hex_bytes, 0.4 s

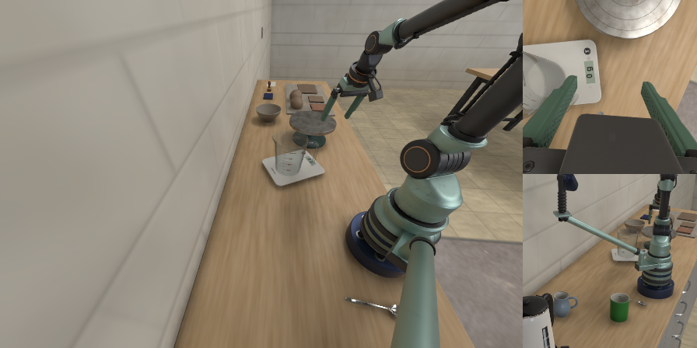R 262 288 592, -7 94 33, 98 0 19, 80. Camera 1411, 0 69 72, 100 0 0

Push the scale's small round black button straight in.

done
